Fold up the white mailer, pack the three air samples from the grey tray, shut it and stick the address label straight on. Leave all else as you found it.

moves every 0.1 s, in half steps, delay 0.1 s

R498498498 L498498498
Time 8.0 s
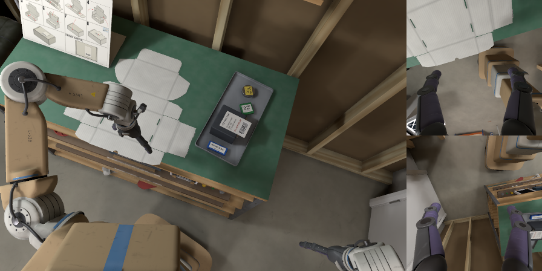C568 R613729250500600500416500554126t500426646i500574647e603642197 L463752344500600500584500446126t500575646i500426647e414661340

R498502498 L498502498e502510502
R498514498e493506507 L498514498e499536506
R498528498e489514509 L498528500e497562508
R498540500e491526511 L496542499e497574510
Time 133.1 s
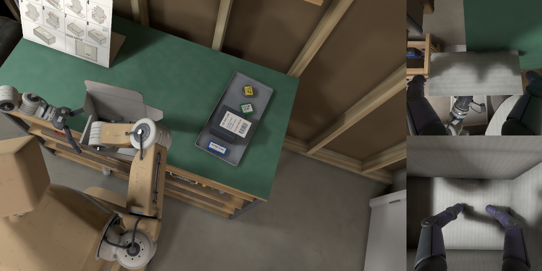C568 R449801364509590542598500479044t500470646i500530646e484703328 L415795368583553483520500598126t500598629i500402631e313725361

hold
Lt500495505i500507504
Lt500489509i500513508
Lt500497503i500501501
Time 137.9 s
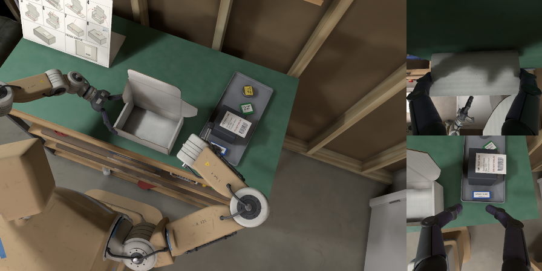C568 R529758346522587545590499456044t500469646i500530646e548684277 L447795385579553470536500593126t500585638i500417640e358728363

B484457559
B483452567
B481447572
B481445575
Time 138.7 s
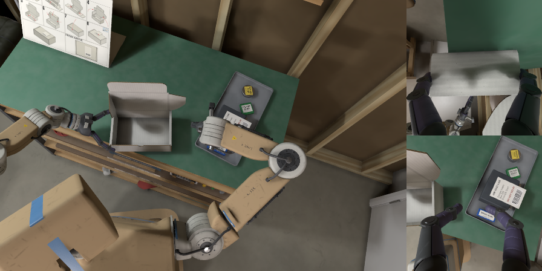C568 R530758364503587550600500494044t500469646i500530646e573684308 L439795368584554503497500600126t500585638i500417640e364728314

B486463550
B489472539
B493482526
B497491512
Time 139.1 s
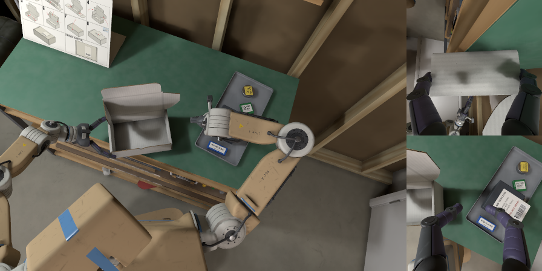C568 R528758371495587550599500511044t500469646i500530646e579683322 L437795360583554517480500598126t500585638i500417640e372729295

hold
hold
hold
hold
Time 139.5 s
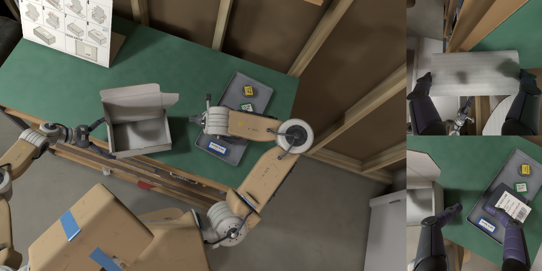C568 R527758372495587550599499512044t500469646i500530646e580683324 L437795360583553518479500598126t500585638i500417640e373729293

hold
hold
R526506514496498499500t500496500i500504500
R558514534492496499500t500488500i500513500
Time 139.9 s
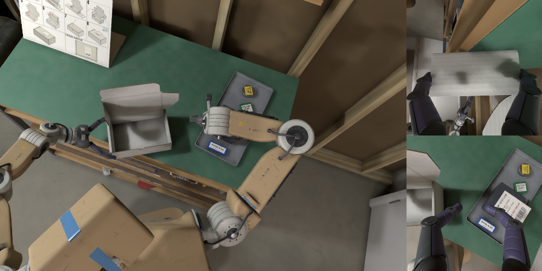C568 R527758372494587550599500512044t500469646i500530646e580684324 L437795360583553518479500598126t500585638i500417640e373728293

R579520545488494498500i500512500
R588524552488492498500
R590526552488492496500
R590526552488494496500 L499496496
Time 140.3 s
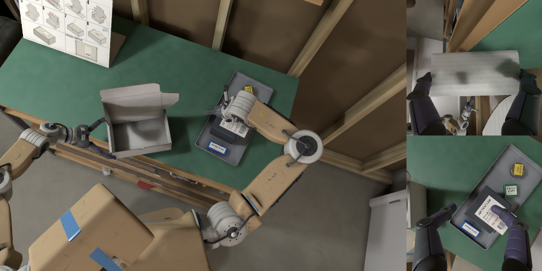C568 R545764383493591541599500517067t500458646i500542646e589691320 L437795360583554518479500598126t500585638i500417640e373728293

R586530552488494496500e493510511
R584538549490494497500e481508522
R579546547490494497500e470512532
R575554546492494497500e458520543
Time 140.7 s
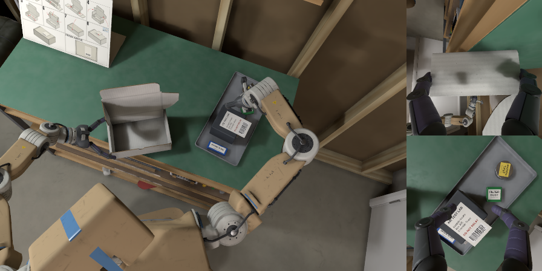C568 R564772394493595531598500521068t500457646i500542646e588695321 L437795360583554518479500598126t500585638i500417640e373728293

R565556541492494497500
R550548531494496497500
R526526516
R508508503
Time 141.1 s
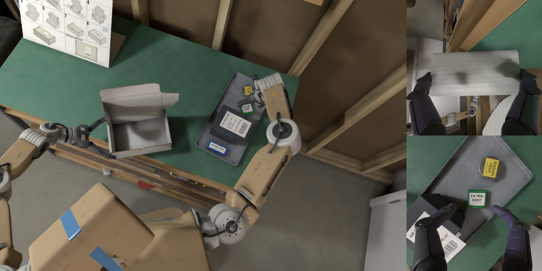C568 R578784402493597524597501525068t500457646i500542646e579700330 L437795360583554518479500598126t500585638i500417640e373728293

hold
hold
hold
hold
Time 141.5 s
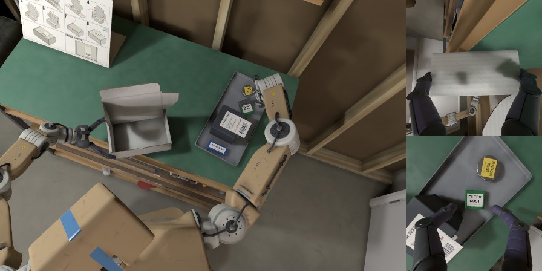C568 R578785402493597525597500525068t500457646i500542646e579701330 L437795360583553518479500598126t500585638i500417640e373728293

hold
R497494496
hold
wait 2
R498518500
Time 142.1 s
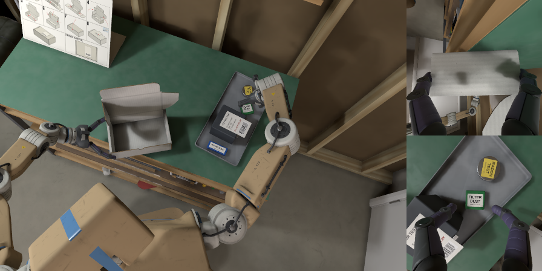C568 R578784402493597525597500525068t500457646i500542646e579700330 L437795360583553518479500598126t500585638i500417640e373728293

R498538502
R498544504
R496542503
R496534501
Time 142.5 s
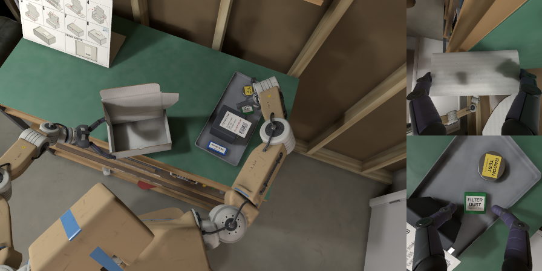C568 R578792403493597525597500525068t500457646i500542646e576705332 L437795360583553518479500598126t500585638i500417640e373728293

R498526500
R498522498
R498518498
R499510496
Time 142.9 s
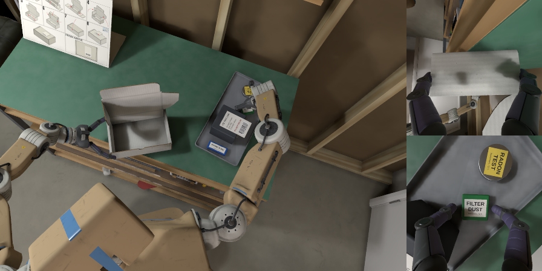C568 R578799404493597525597500525068t500457646i500542646e574710334 L437795360583553518479500598126t500585638i500417640e373728293

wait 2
R499496496
Rt500505500i500495500
hold
Rt500505500i500495500
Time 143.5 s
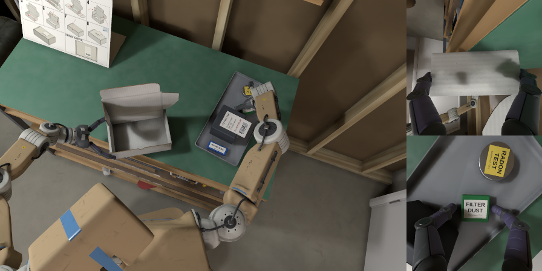C568 R578800404494597525597500525068t500457646i500542646e574711334 L437795360583553518479500598126t500585638i500417640e373728293

Rt500505500i500495500
Rt500505500i500495500
Rt500505500i500495500
Rt500505500i500495500
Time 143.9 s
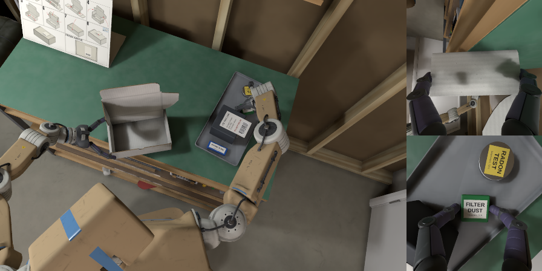C568 R578800404494597525597500525055t500465646i500537646e574711334 L437795360583553518479500598126t500585638i500417640e373728293

Rt500503500i500495500
Rt500511498i500482497
Rt500519495i500470492
Rt500522493i500467489
Rt500524493i500466489
hold
Rt500523493
R499492496
R499468494
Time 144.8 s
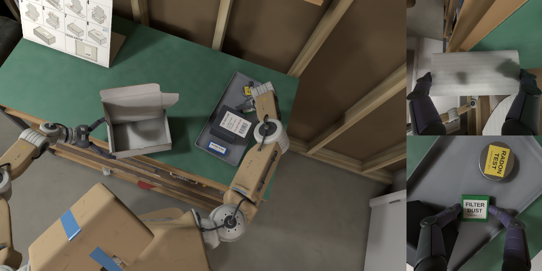C568 R578800404494597525597500525049t500469646i500534646e574711334 L437795360583553518479500598126t500585638i500417640e373728293

R495442491
R481424488504498501500
R462420481508496503500
R439424474513494506500
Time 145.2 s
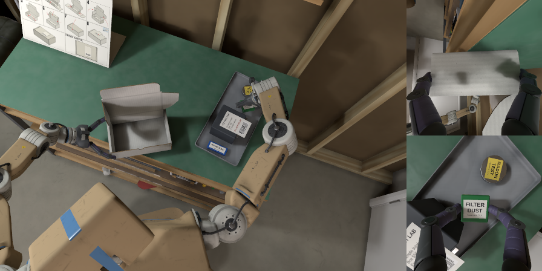C568 R575788403493596528597500526049t500469646i500534646e578704331 L437795360583553518479500598126t500585638i500417640e373728293

R417426469519492507500
R409430468523492507500
R403430467523492509500
R401436467519492509500
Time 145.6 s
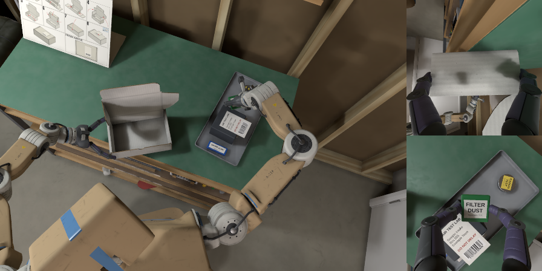C568 R558773398487590542595500531048t500469646i500535646e589698321 L437795360583553518479500598126t500585638i500417640e373728293

R399446467515490506500
R393460466510490503500e480476516 L498498498
R390474465506490503500e460470531
R387492467498490500500
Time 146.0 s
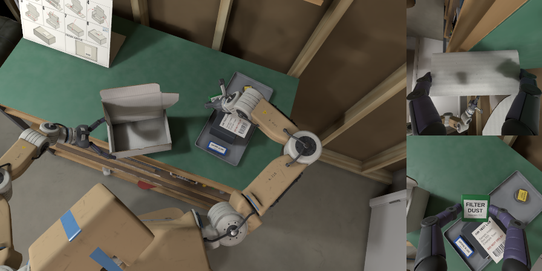C568 R539764392482585549593499536048t500469646i500535646e590695320 L437795360583553518479500598126t500585638i500417640e373728293

R392506466492490497500
R388514465491490495500
R391516468491490495500
R392518466489490494500
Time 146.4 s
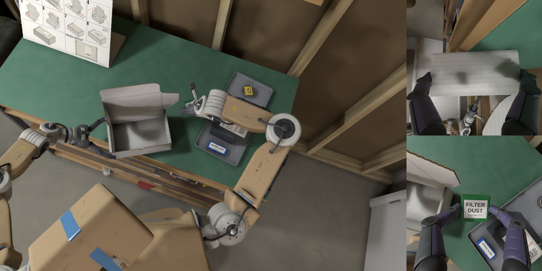C568 R515765385480587545591498542048t500469646i500535646e575689330 L437795360583553518479500598126t500585638i500417640e373728293

R388518465488490496500
R387518467489490494500e387494532 Lt500478509i500534510
R391516468489490494500e388496522
R390516465489490494500e385506515
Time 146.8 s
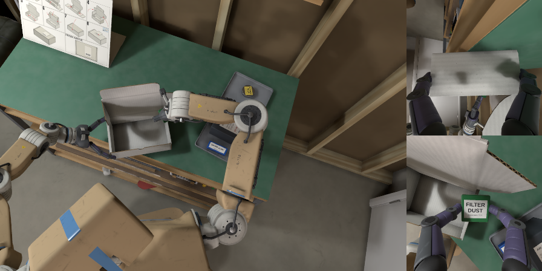C568 R488770378481592535587499550048t500469646i500535646e553687338 L437795360583554518479500598126t500585638i500417640e373728293

R393518466491490495500e388510506
R392518466491490495500
R393516468491490495500
R403514471490492497500
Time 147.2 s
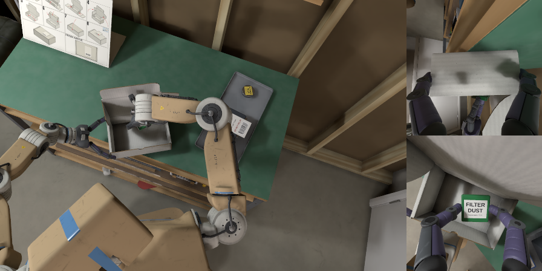C568 R464775370484595526583499556048t500469646i500535646e527689340 L437795360583553518479500598126t500585638i500417640e373728293

R419512473492492497500
R454506484
hold
hold
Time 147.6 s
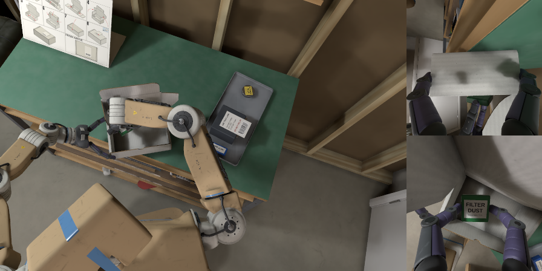C568 R450777366485597521580500560048t500469646i500535646e509692335 L436795360583553518479500598126t500585638i500417640e373728293

hold
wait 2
R504498499
R506498499
R506498499
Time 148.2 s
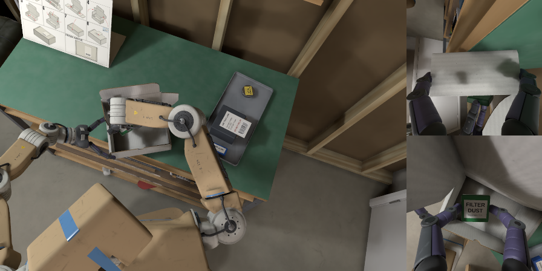C568 R450777366485597521580500560048t500469646i500535646e510692336 L436795360583553518479500598126t500585638i500417640e373728293

hold
hold
R502502498
R506524499
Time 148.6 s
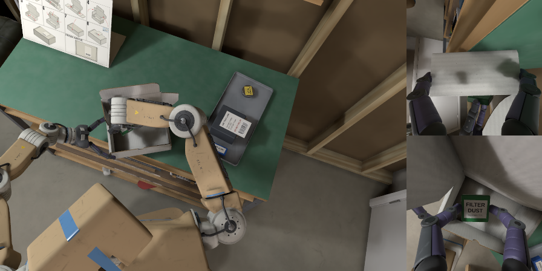C568 R450777367485597521580500560048t500469646i500535646e510692336 L436795360583553518479500598126t500585638i500417640e373728293

R508550499i500465488
R508562499
R504564499
R502560496
